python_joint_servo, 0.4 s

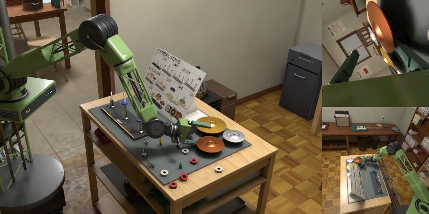R joints 11 56 96 129 53 -58, 1098 -58 838, 83 46 -30, -34 0 -94, 99. Torso joints 573. Base. Camera 1316 -1473 1805, -25 83 -50, 96 29 0
arm.servo_j([0.200, 0.983, 1.677, 2.251, 0.924, -1.011])
arm.gripper.move(0.099)
torso.move(0.573)
base.move(0.000, 0.000, 0.000)

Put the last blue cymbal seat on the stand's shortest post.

arm.servo_j([0.210, 0.932, 1.758, 2.200, 0.833, -0.997])
arm.gripper.move(0.100)
